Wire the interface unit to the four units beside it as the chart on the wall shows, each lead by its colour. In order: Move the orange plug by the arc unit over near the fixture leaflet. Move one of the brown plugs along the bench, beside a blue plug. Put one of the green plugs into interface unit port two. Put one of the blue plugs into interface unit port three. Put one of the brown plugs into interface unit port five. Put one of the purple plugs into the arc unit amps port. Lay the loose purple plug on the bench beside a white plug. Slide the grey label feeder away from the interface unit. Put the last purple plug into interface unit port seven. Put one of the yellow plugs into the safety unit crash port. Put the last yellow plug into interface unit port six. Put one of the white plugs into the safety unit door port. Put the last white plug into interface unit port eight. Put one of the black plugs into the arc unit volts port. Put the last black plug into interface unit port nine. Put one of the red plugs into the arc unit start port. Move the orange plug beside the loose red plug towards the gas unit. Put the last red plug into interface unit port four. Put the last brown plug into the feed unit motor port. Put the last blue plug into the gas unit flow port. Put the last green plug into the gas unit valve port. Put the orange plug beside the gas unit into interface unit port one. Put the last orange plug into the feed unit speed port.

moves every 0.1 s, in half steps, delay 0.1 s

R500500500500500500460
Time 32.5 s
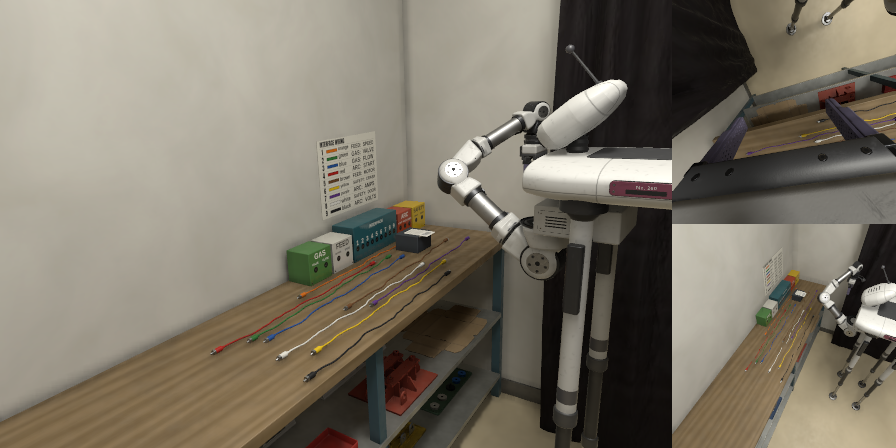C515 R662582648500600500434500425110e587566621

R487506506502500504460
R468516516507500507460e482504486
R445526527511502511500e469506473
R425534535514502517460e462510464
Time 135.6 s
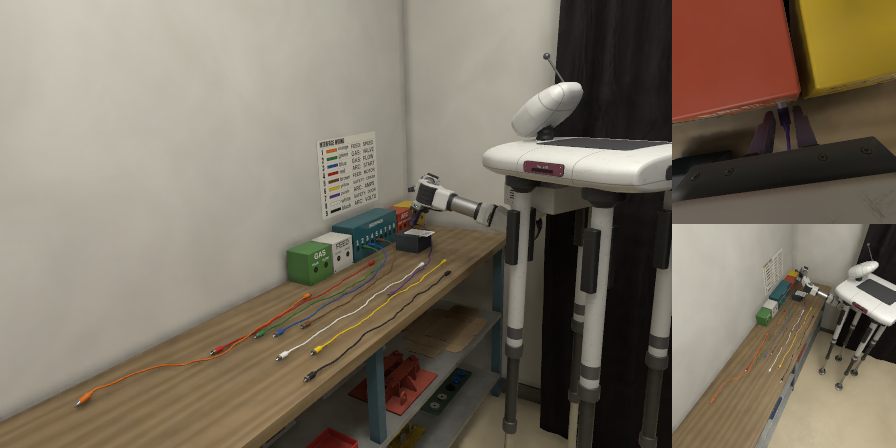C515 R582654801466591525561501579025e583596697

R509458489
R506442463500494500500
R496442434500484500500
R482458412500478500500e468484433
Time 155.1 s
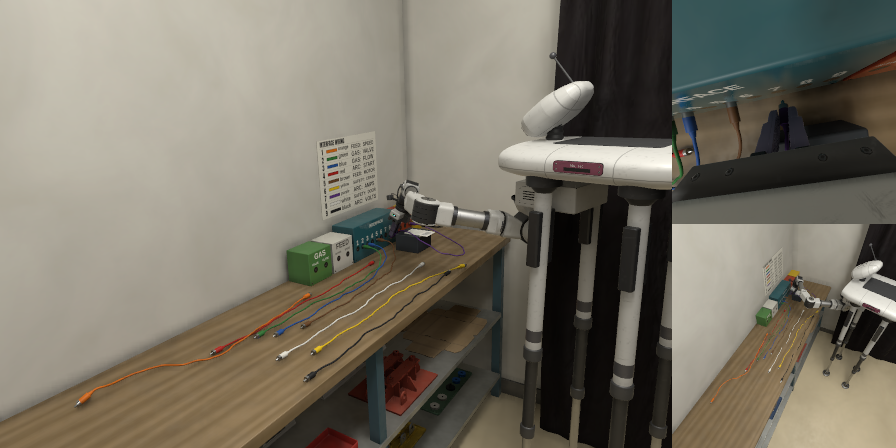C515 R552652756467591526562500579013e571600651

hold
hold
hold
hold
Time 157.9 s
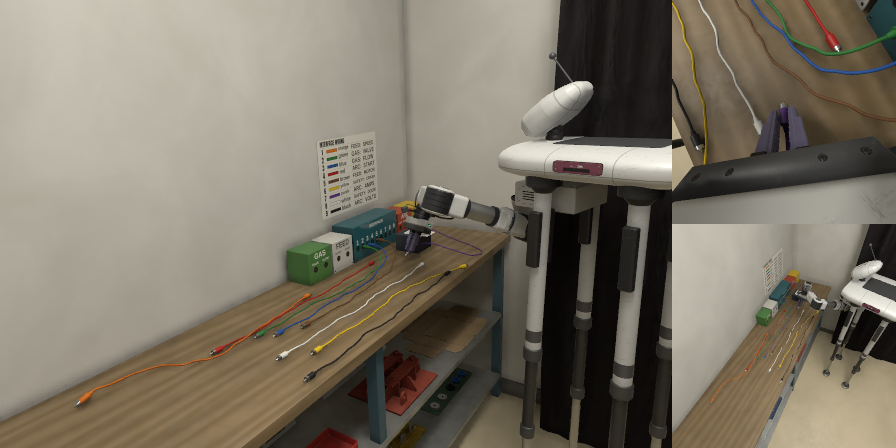C515 R562654700460586470439499579013e577586628

R500544496
R500534498500498500500
R500524500
R500516500
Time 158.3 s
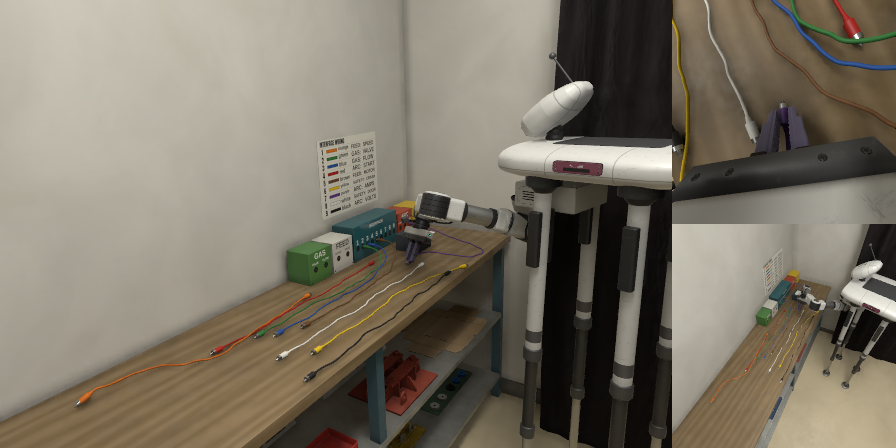C515 R562663699461586468435499576013e575591630

hold
hold
hold
R500500500500500500500
hold
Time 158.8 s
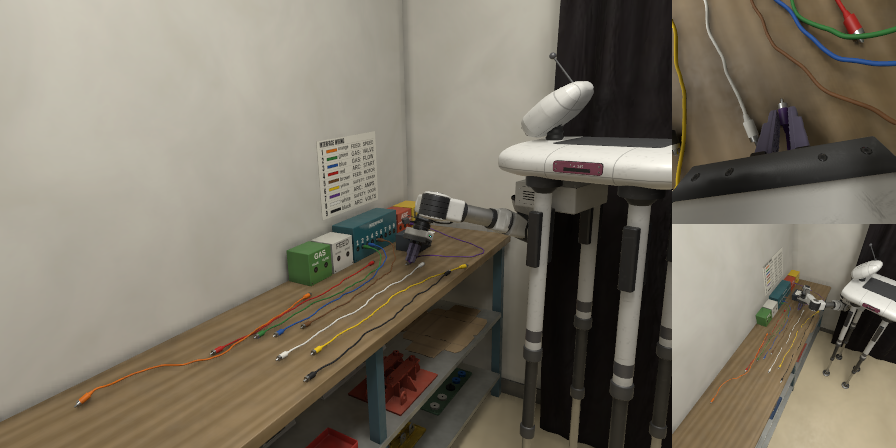C515 R563664699461586468435499576013e574591630

hold
hold
R498502500500500500536
hold
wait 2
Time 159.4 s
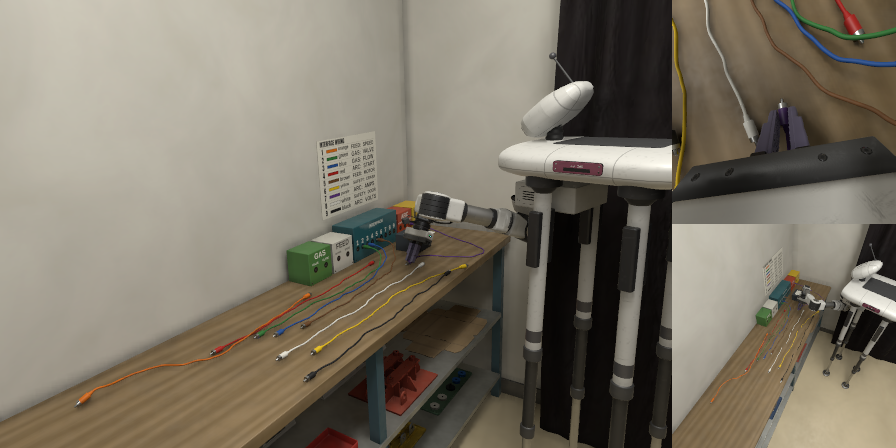C515 R563664699461586468435499576017e574591631

R500500500
hold
hold
hold
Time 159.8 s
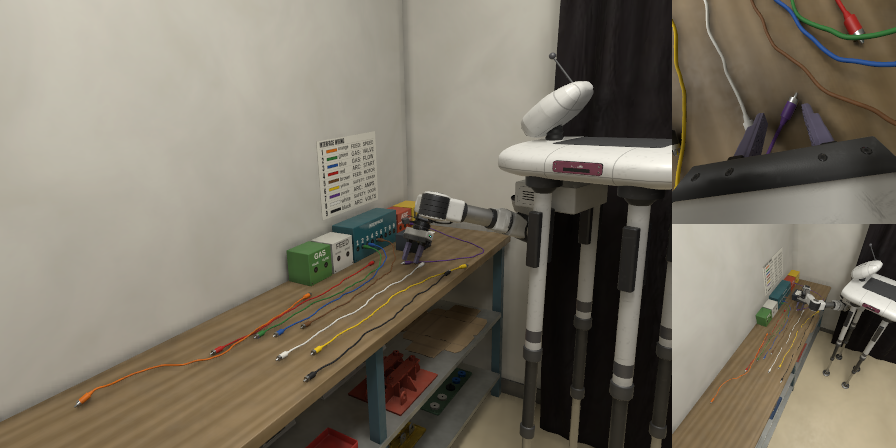C515 R563664699461586468435499576049e574591630

hold
R500484500500500498500
R500462500
R500438502502508498500
R501422506502518498500
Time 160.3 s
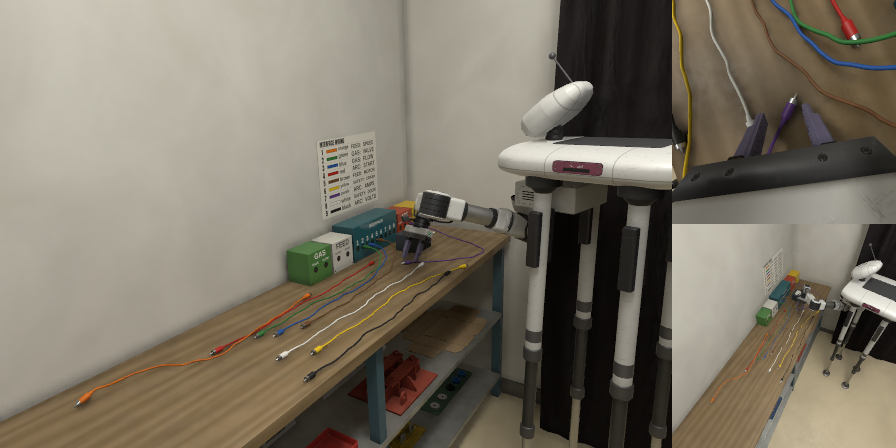C515 R563660699461586468435499576049e575590630

R500420518502526498500
R500428532504532496500
R497444545504536496500
R498460553502536496500
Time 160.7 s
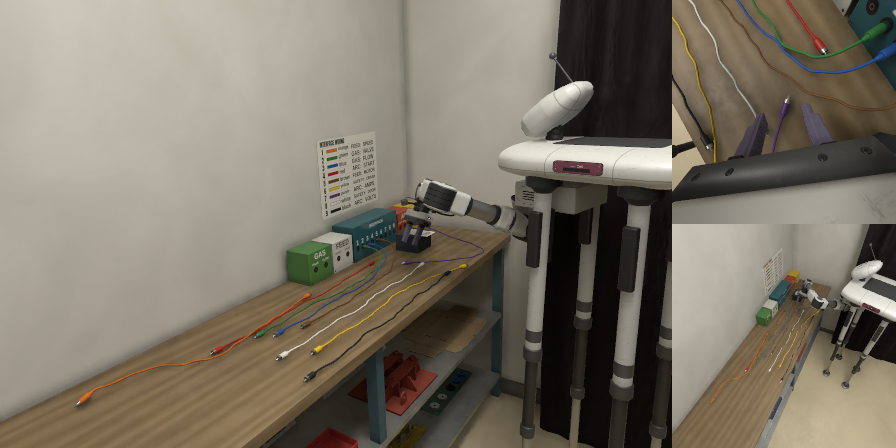C515 R563644703458588477450499587049e578583627

R497476561502536496500
R497486565501536494500
R497494563501536494500
R497498563501536494500
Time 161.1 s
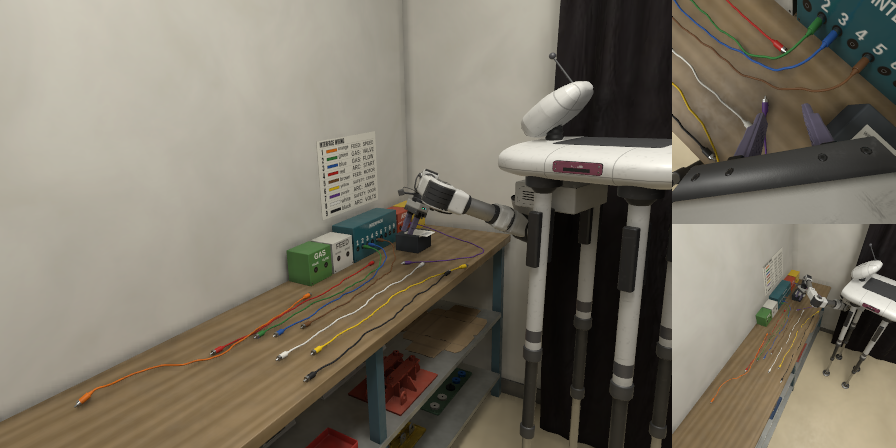C515 R562637717457590491478500598049e577583633

R495498563502536496500
R495498563502538496500
R497500563501538494500
R495500563501536494500
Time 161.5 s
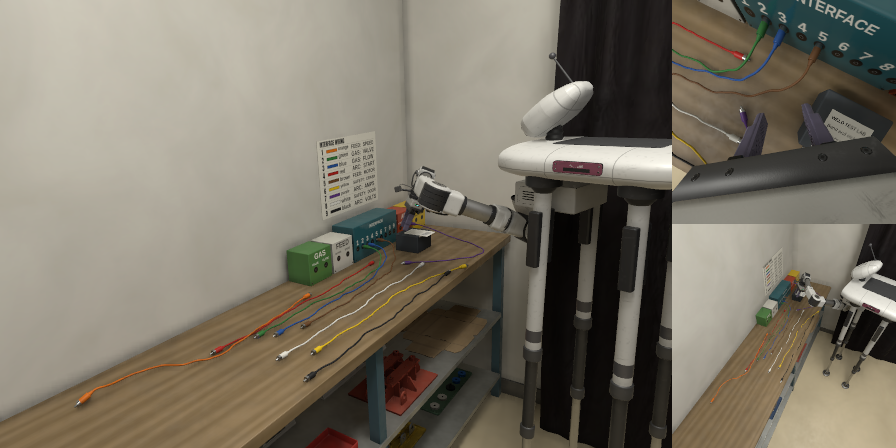C515 R561637729459591501502500600049e576585638

R495498565499536494500
R497498565499536494500
R498500567499536494500
R496502569500536496500
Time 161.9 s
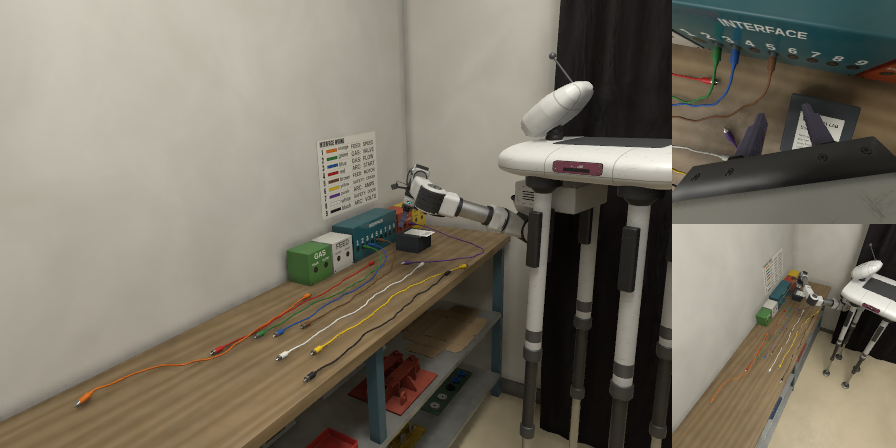C515 R561637743466593510528500596049e574589646

R494510571500536496500
R494520569500536496500
R494546553498530496500
R494574533498522498500
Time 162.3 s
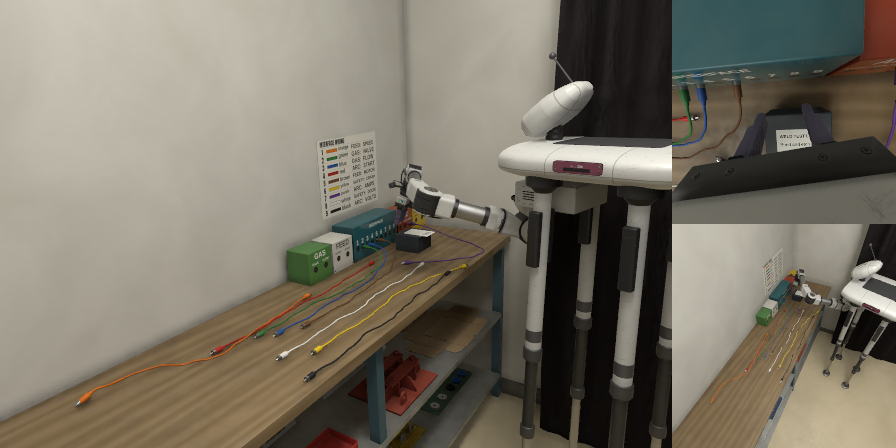C515 R560639757473595517553499585049e573593657

R494582515500512498500
R495572507
R498550502
R500528500
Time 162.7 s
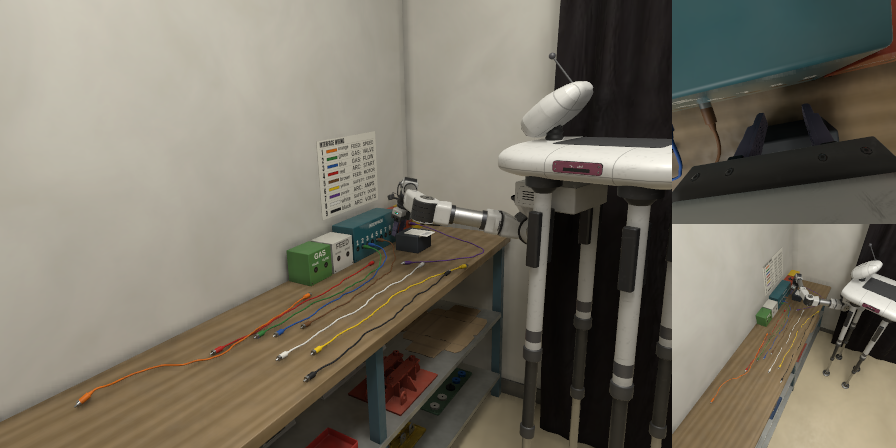C515 R558654762477595519561499579049e572602660

R500514500
R498506500
hold
hold
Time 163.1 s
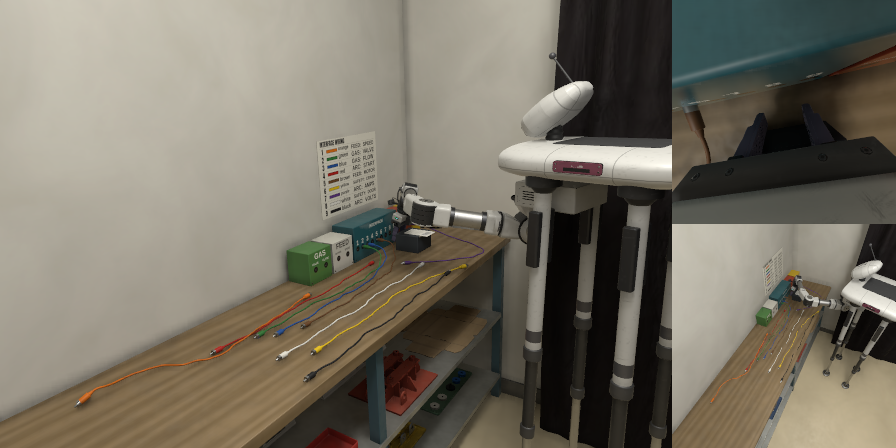C515 R558659762476595519561499579049e571604660

hold
R504500498
R507500495
R507500493
R511500491
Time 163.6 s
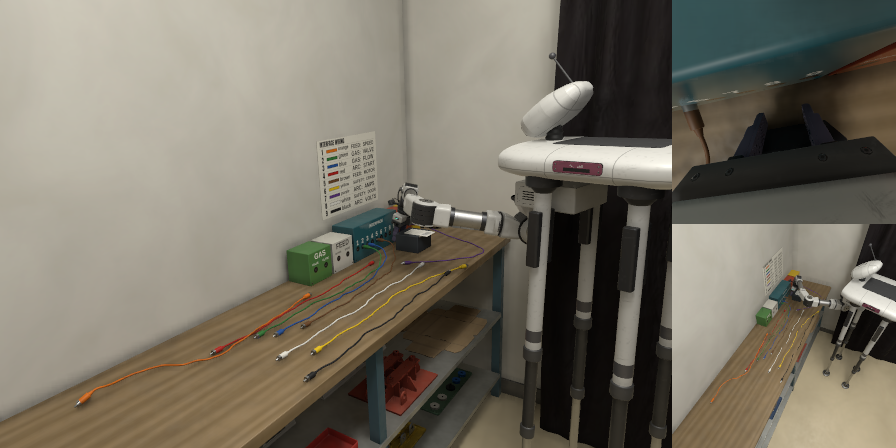C515 R559659762476595519561499579049e571604660

R515500488
R500498500500500500500
R496500504
hold
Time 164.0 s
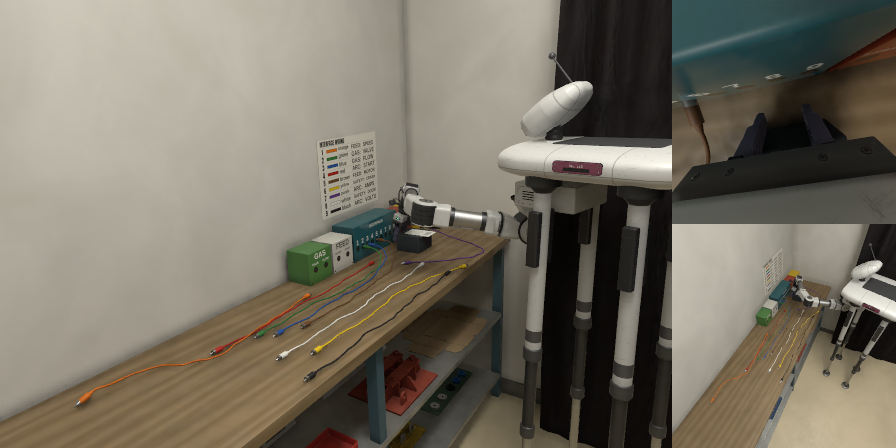C515 R559658761477595519562499579049e571604659

hold
hold
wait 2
R504500500
R506500497
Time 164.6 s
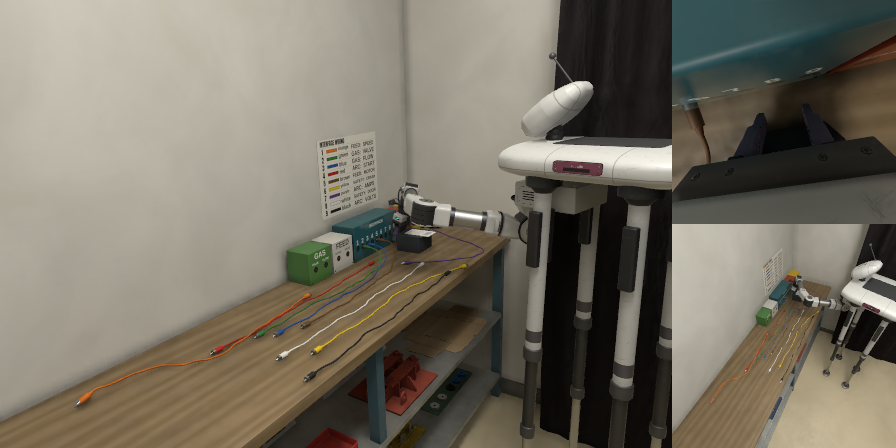C515 R559658762476595519562499579049e571604659

R507500495
R507500493
R509500493500500500500
R513500490
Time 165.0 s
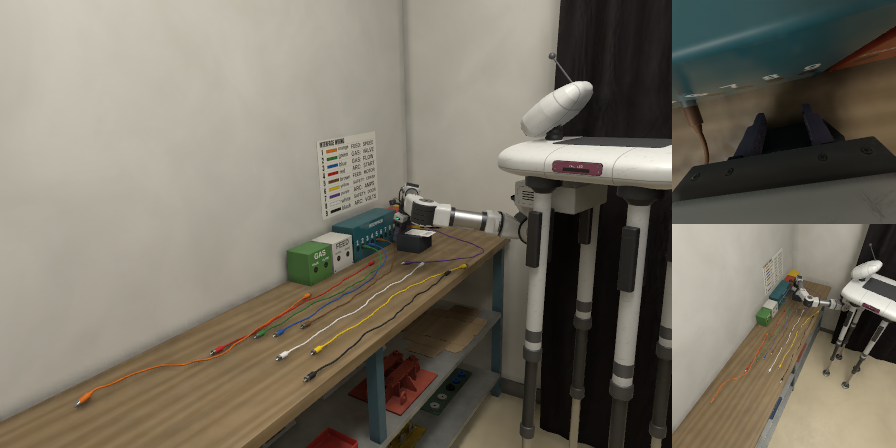C515 R560659761476595519561499579050e571603659

R515502488
R513502490
R513502490
R513502490
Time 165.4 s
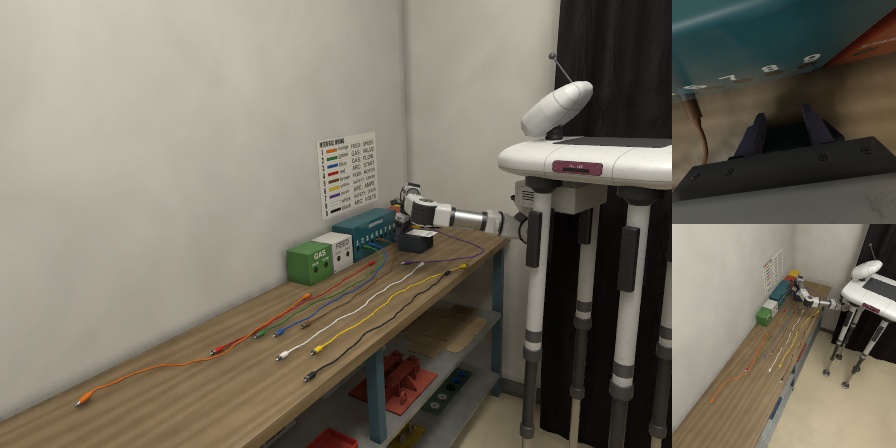C515 R561658760476595519561499579049e571603658

R515502490
R515502490
R515502490
R515502490
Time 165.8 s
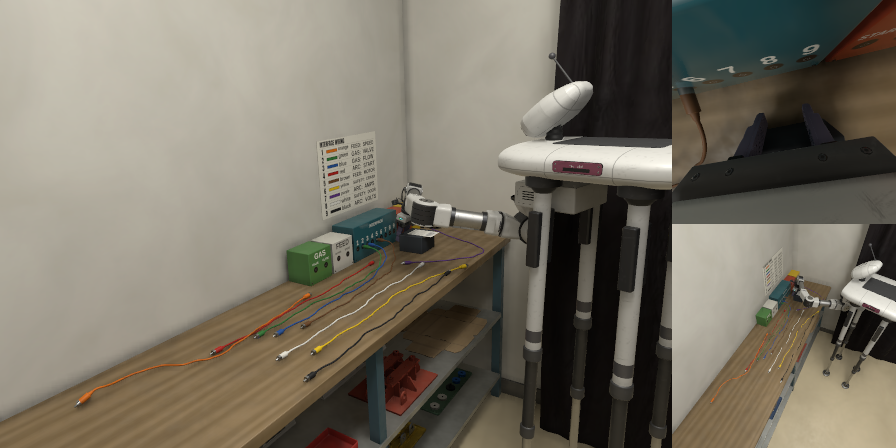C515 R563658759476595520561499579049e571603657

R515504490
R515504492
R513504492
hold
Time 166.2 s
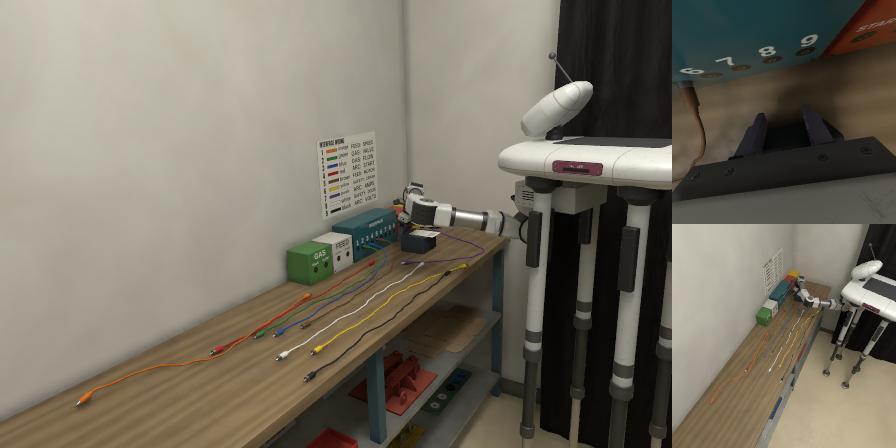C515 R564658758476595520561499579049e571603655

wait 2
R511506495
R513506492
R515506490
R515506490
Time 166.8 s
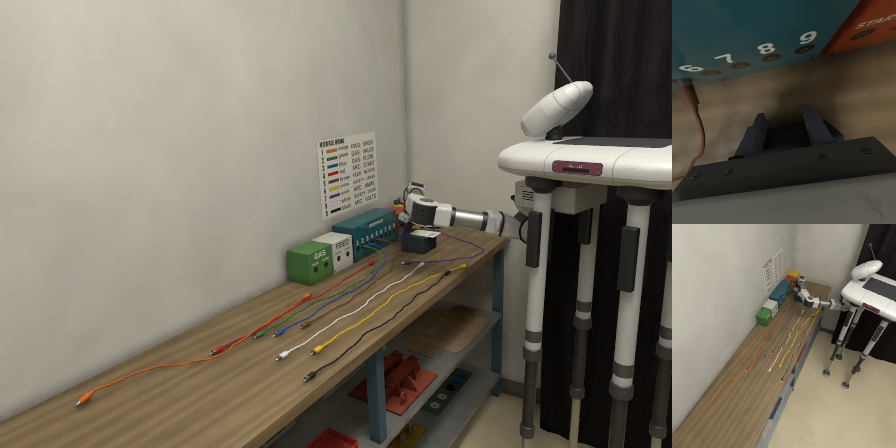C515 R565658757476595520561499579049e571602655

R513506492
R513508492
R513508492
hold
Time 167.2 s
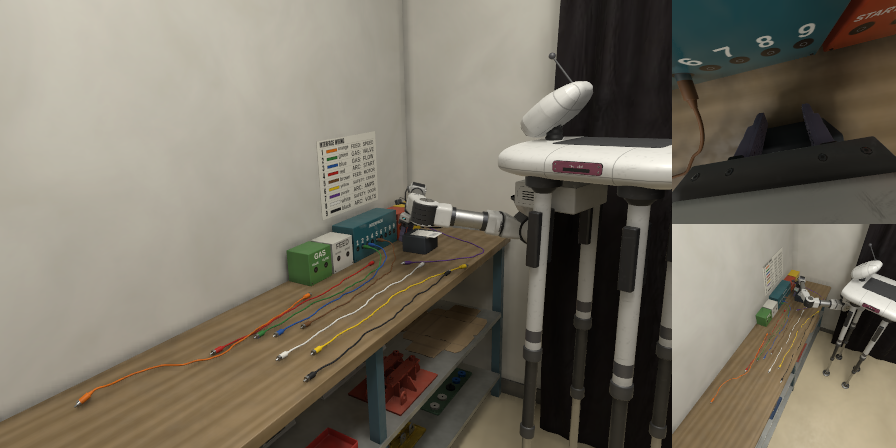C515 R566658756476595520561499579049e571602654

hold
hold
R497492506500500500477
R485470514
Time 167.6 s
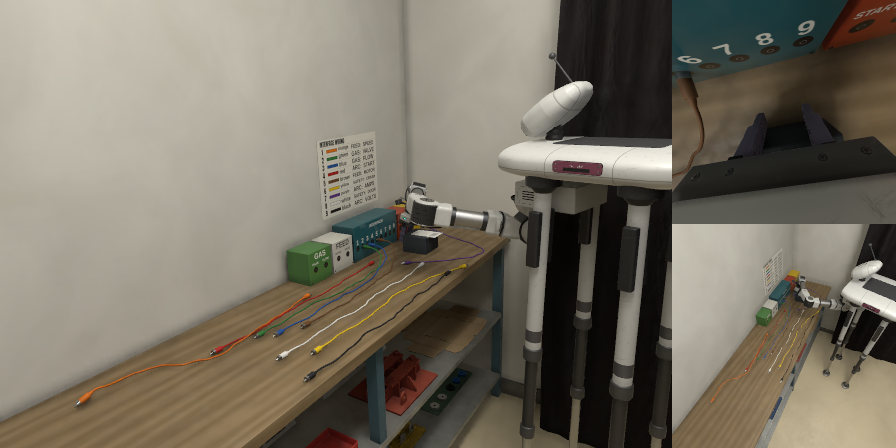C515 R566657756476595519561499579049e571602654

R483432512
R493410493
R507418455502490502500
R511440420502478504500
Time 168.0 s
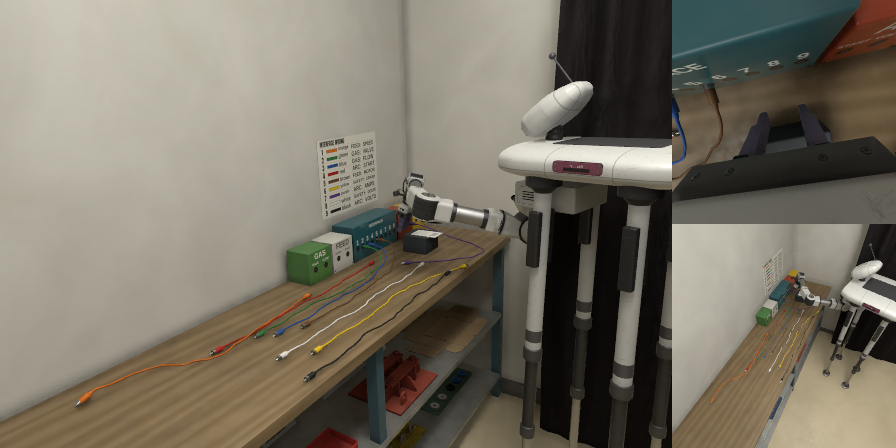C515 R564645757476595519561499579034e572596655

R513470400502468504500
R514492394500462504500
R512504392501460506500
R512506394501460506500e515488418
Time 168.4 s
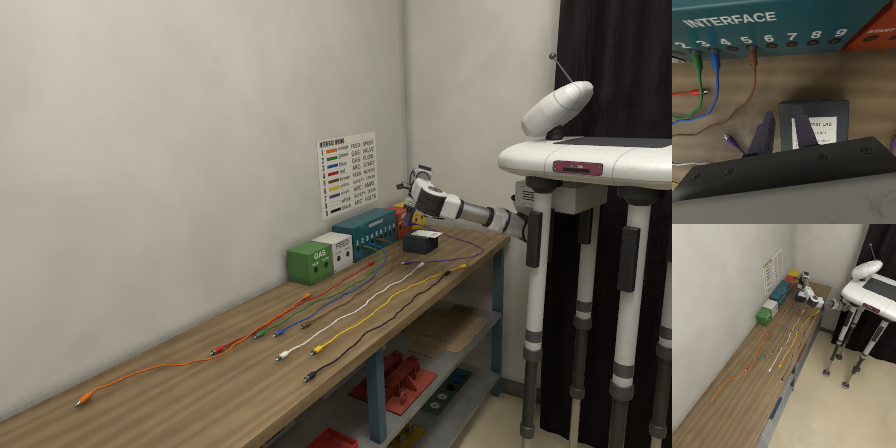C515 R566637738469594516543499590026e574589639

R512506394501462506500
R512510396501462506500
R512524394499460506500
R511538400498462504500
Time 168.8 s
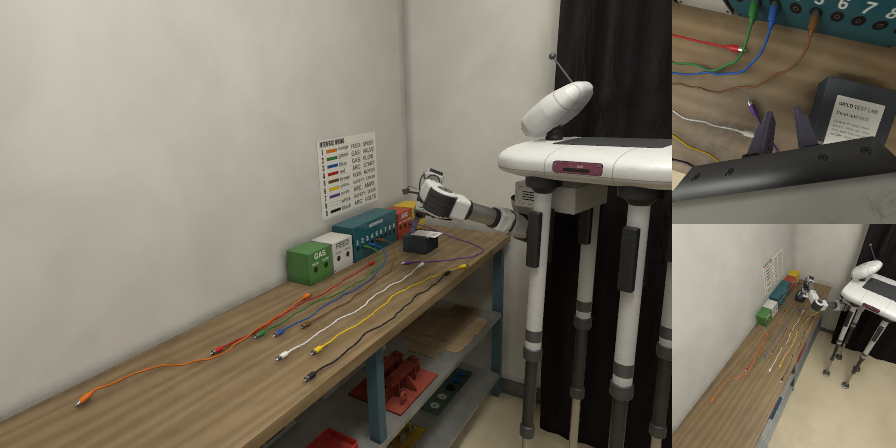C515 R569638716461592507517499599026e578586622

R506552431498470504500
R504558465500478502500
R503546488
R502528496498496500500
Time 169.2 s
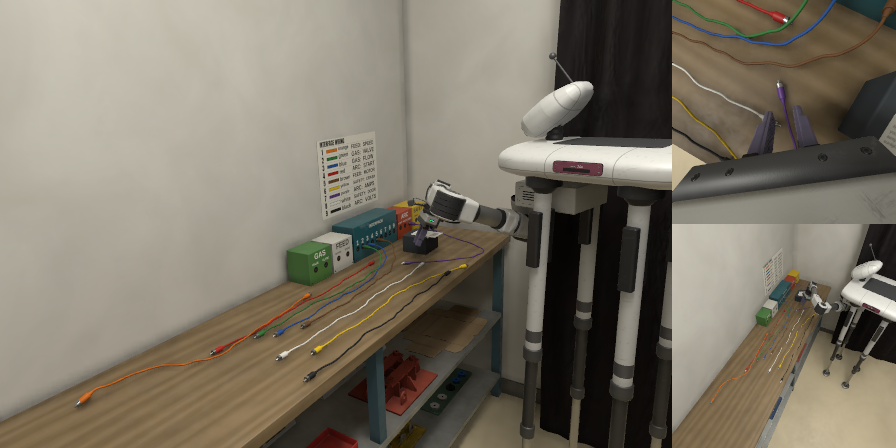C515 R570648701458591498494499600026e581587612

R500514500
R500506502500500500500
hold
hold
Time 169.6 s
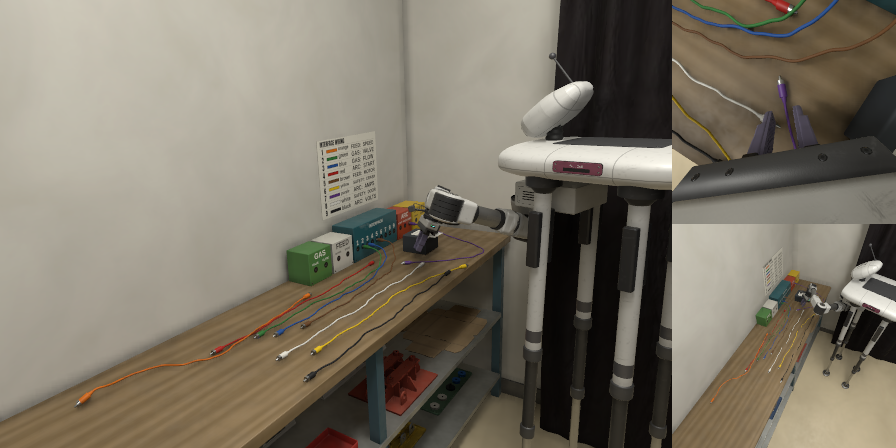C515 R570652700458591497493500600026e580588613

hold
R484508498
R468518498500502500500
R455532497500504500500
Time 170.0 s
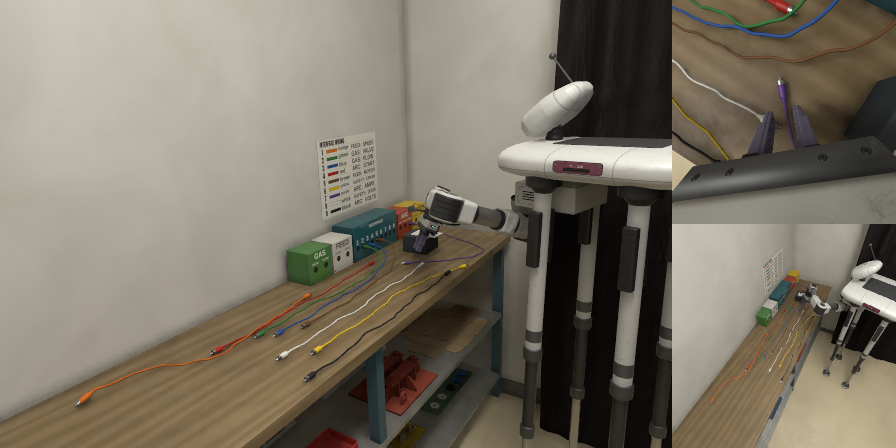C515 R569653700458591497493500600026e580589613

R453542497
R466544498500502500500
R482540500
R494530501
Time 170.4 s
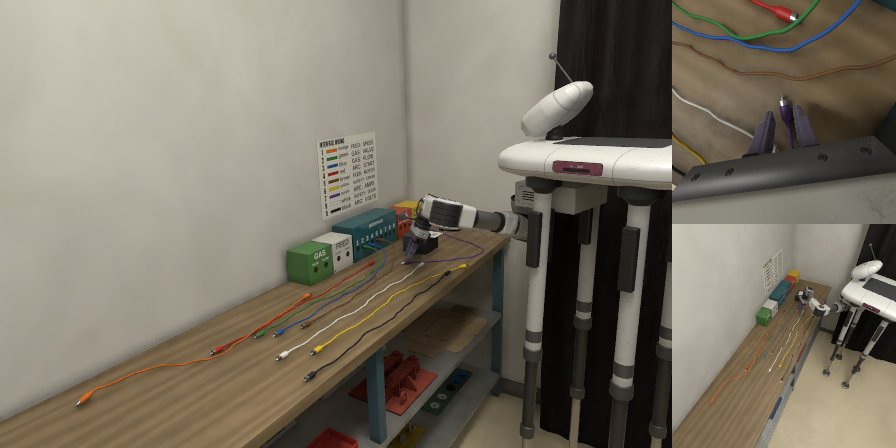C515 R561661700458591498495500600026e579594611

R500520500
R500512500
R500506500
hold
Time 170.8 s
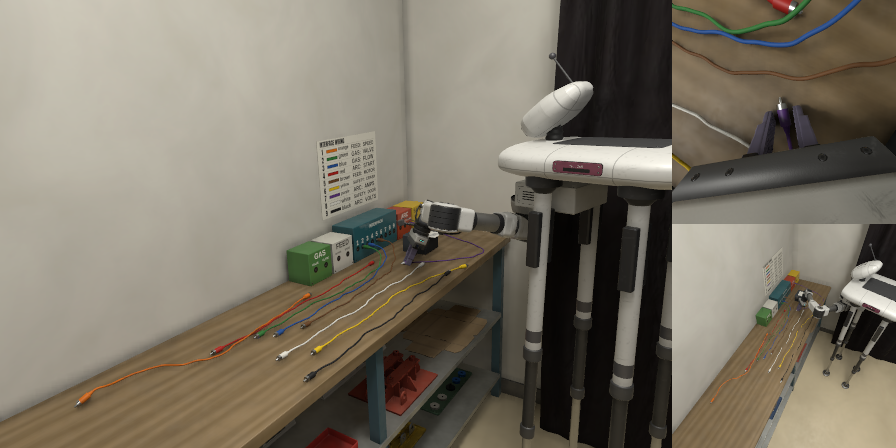C515 R560666700458591498495500600026e578596612

hold
R500502500500500500474
hold
hold
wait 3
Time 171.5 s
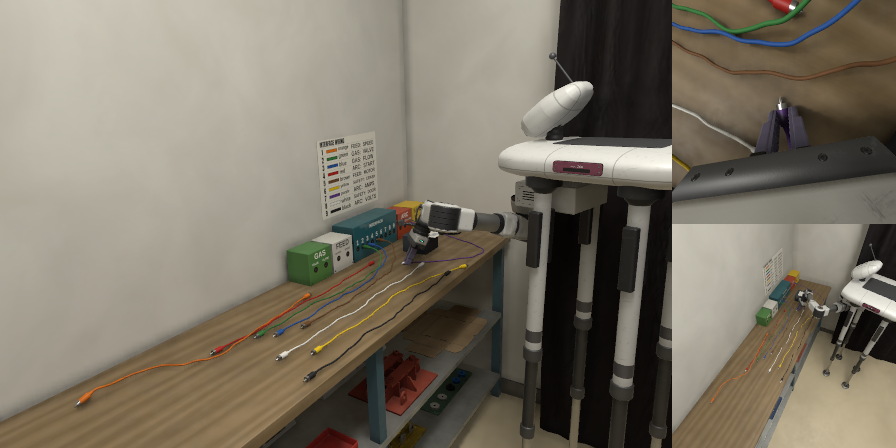C515 R560666700458591498495500600014e578596612

R498490502
R496466504
R495436509500506500500
R492414515500516500500
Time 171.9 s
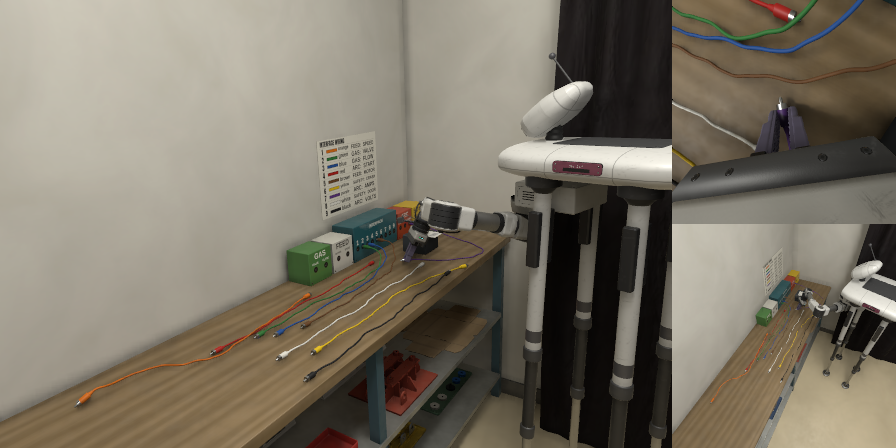C515 R559661700458591498496500600013e579595612

R490410533500524500500
R489418558500530500500
R487440582500534500500
R487462598500536500500
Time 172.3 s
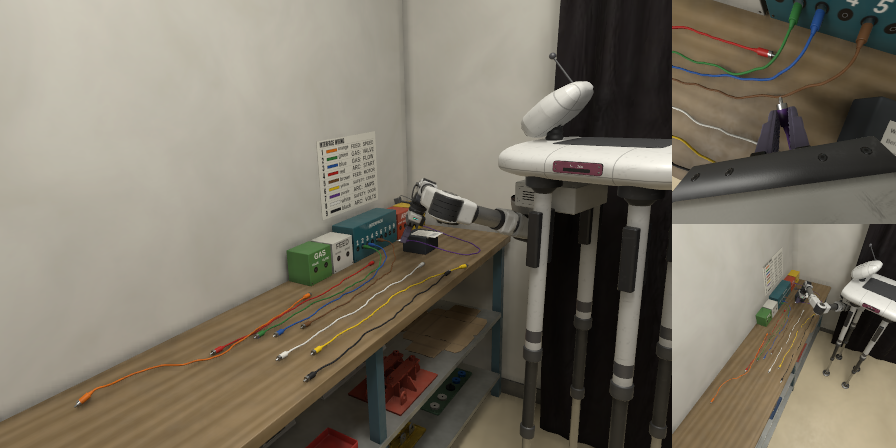C515 R557643710458591506514500599013e580588614

R488480606500536502500
R491490610500536502500
R491496612502536500500
R489500610502536500500
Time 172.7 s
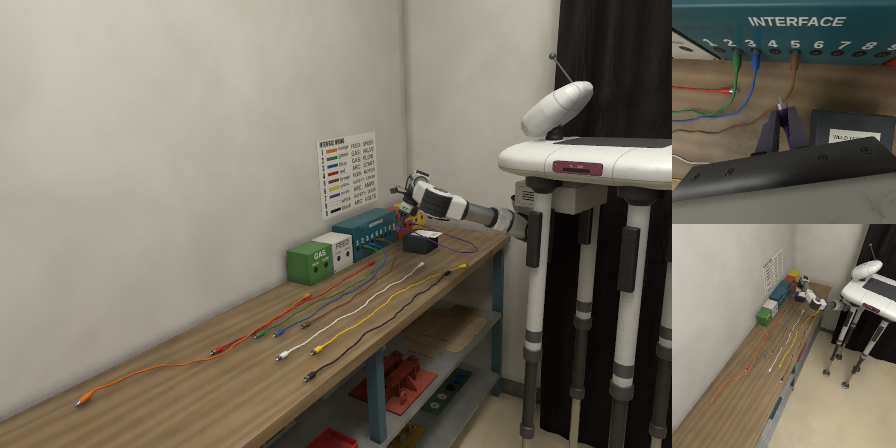C515 R555639732461591516540501592013e576588630

R488514604502532502500
R489538596500528502500
R490556574500520500500
R492564539502510500500
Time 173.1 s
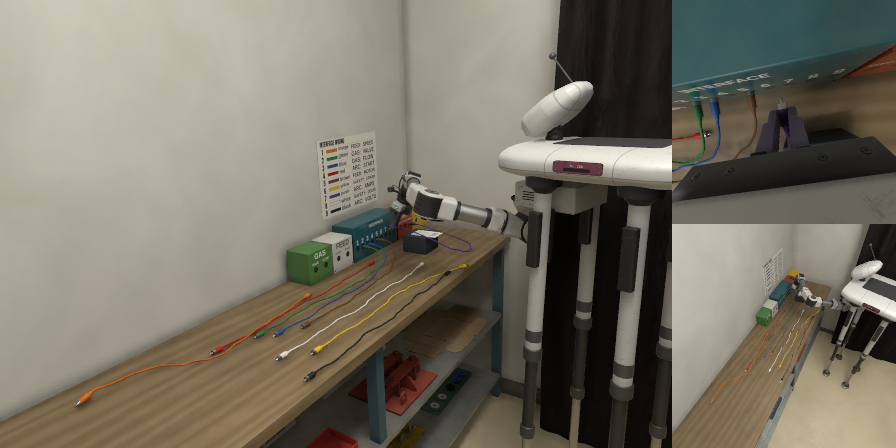C515 R553644754466591524559501580013e573593647

R495554513
R496536502
R498520500
R498512500
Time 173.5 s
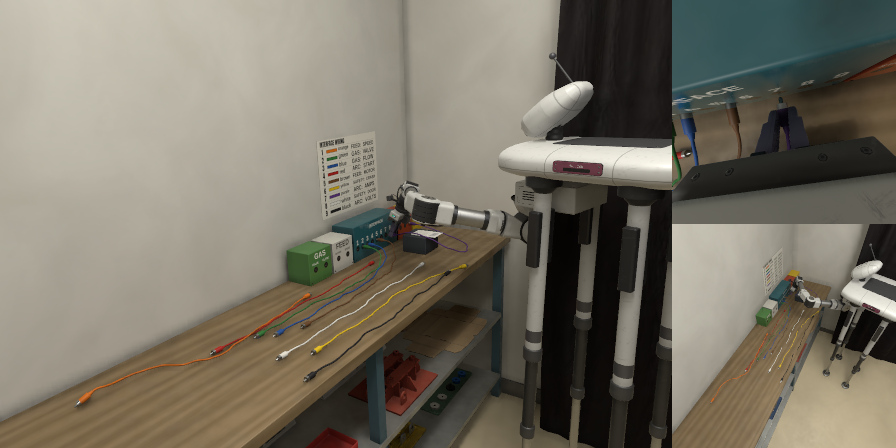C515 R552653757467591526562500579013e571599650

hold
hold
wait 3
R498500502
R494500505
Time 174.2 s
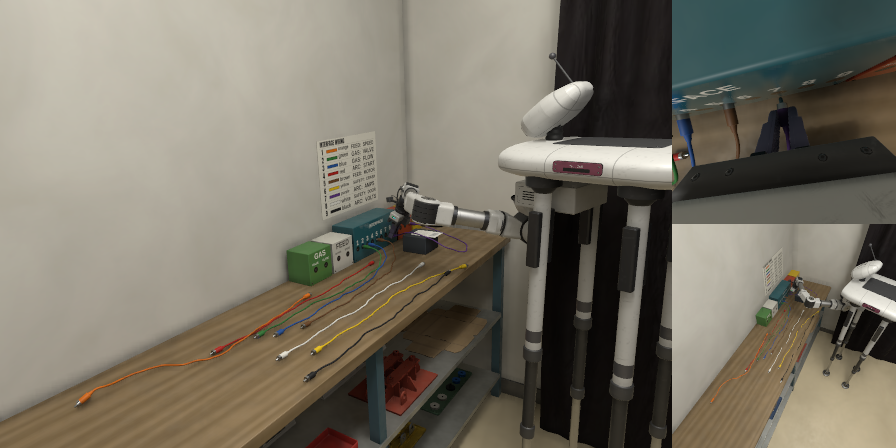C515 R552654757466591526561500579013e571600650

R491500507
R489500507500500502500
R491500507
R487500510500500502500
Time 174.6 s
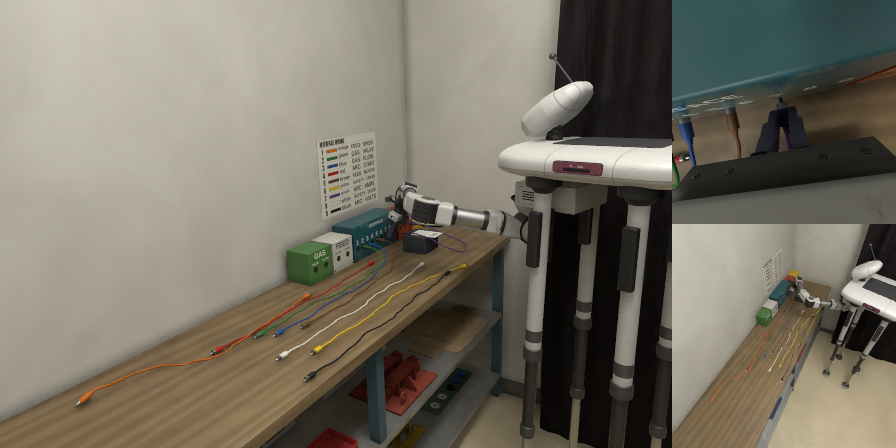C515 R550654758466591526561500579013e571600652

R485502512
R498502500500500500500
R502508498502500500500
R504508498500500500500
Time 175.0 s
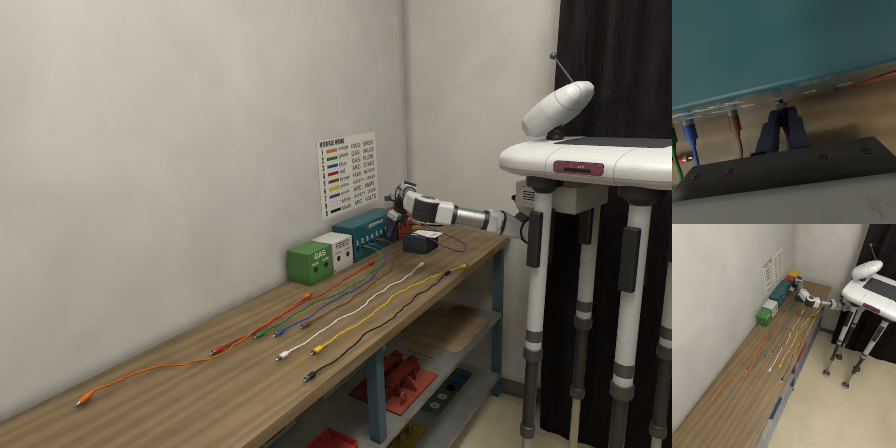C515 R550653758466591525561501579013e571600653

hold
hold
hold
R502504498500500500500
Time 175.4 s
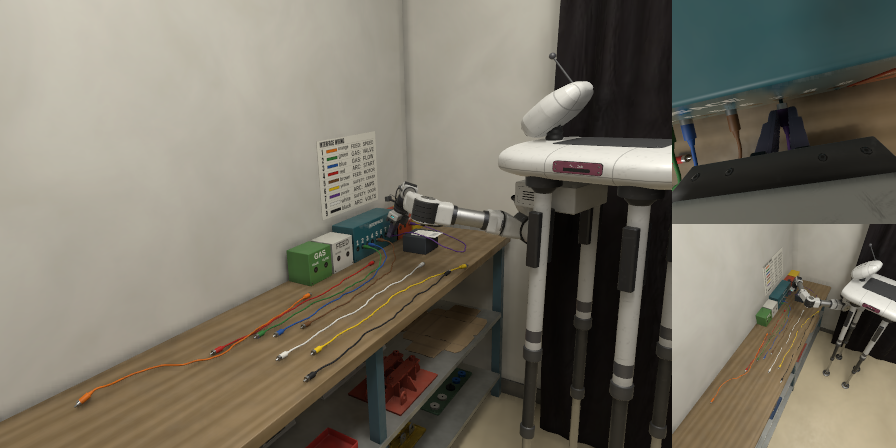C515 R550654758466590526561501579013e571600652

R504504498
hold
R504504498
hold
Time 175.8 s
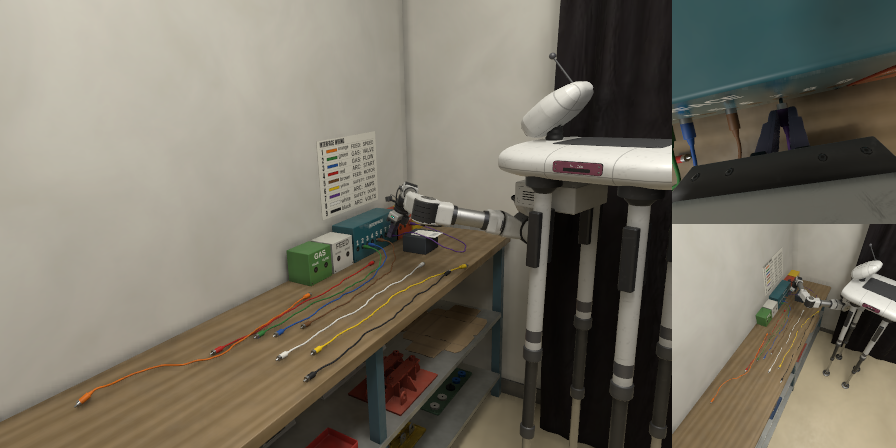C515 R550654758465590526561501579013e571600652

hold
R500504500
hold
R498504502
R496504504
R496504504
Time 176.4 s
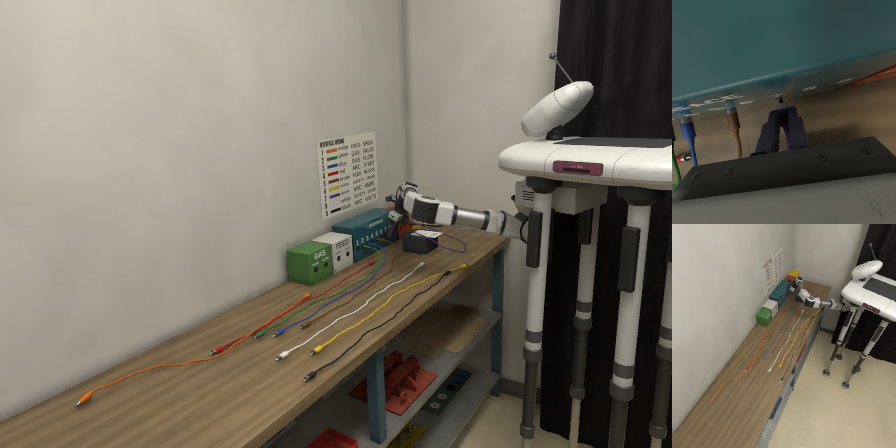C515 R550654758466590526561501579013e571600652

R496504502
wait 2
R496504502
hold
R494502505
hold
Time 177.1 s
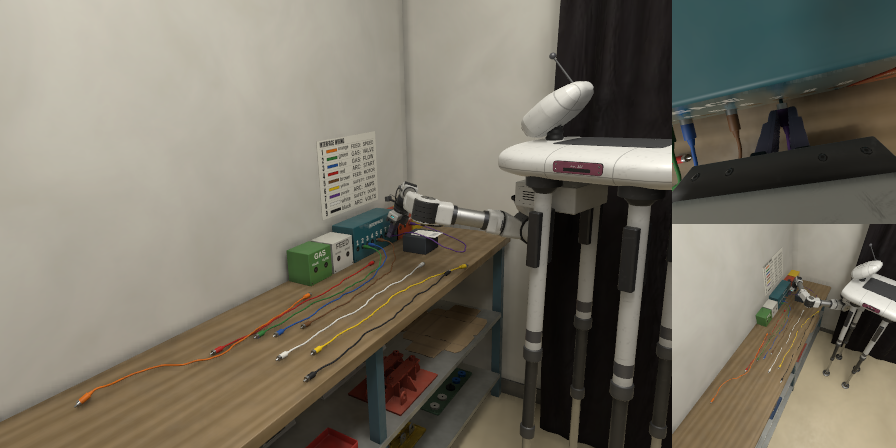C515 R550654758466590526561501579013e571600652

R494502505
R494502505
R493500505
hold
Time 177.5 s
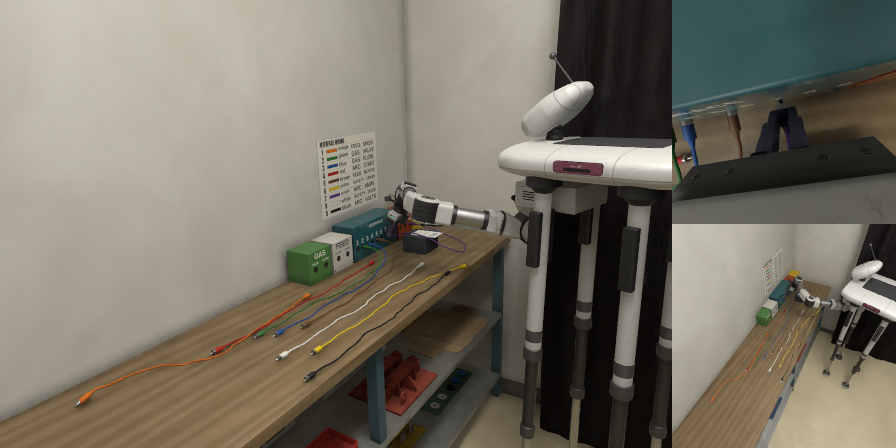C515 R550653758466591525561501579013e571600653

R491500505
R491502507500500502500
R491502507500500500500
R491502505500500498500
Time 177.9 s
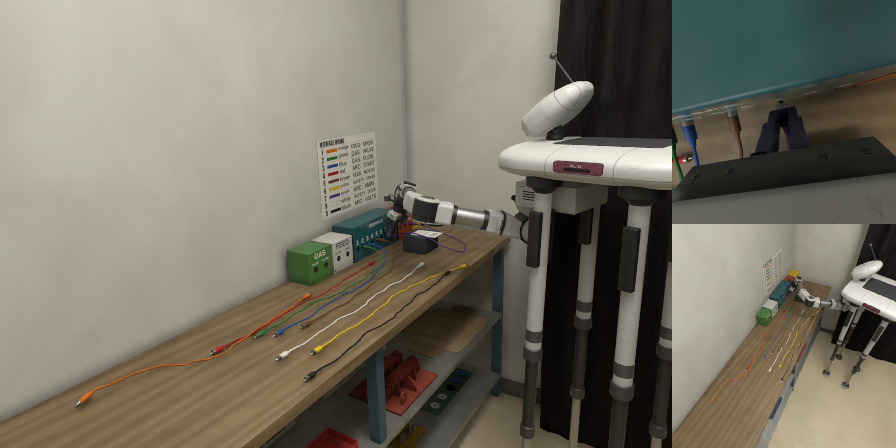C515 R550653758467591524561501579013e571600653

R493502505498500498500
R493504505498500498500
R493504505498500498500
R493504505498500498500
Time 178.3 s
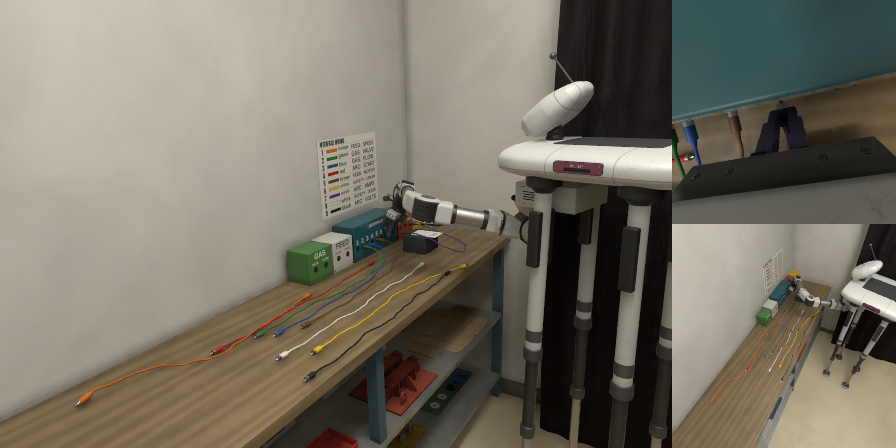C515 R549653758469593522561501579013e571600655

R493504505498500498500
R493504505500500498500
R492504503500500498500
R492504503498498496500
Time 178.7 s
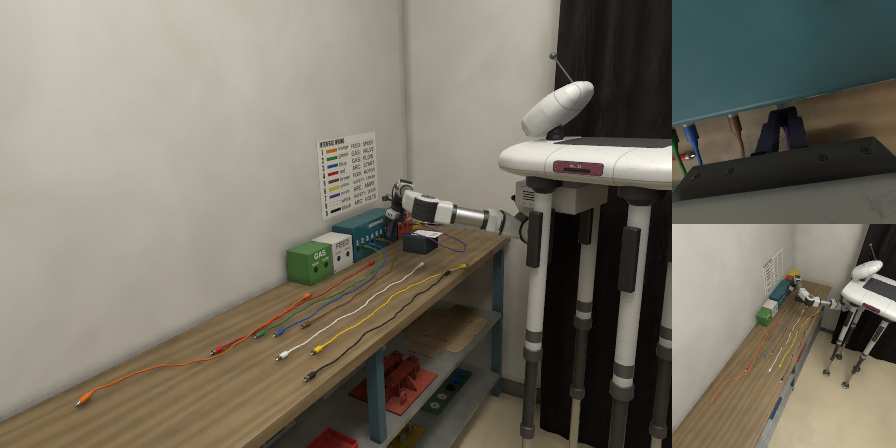C515 R549653758472594520561502579013e572600656

hold
R493504505498500498500
R491504505
R498502500
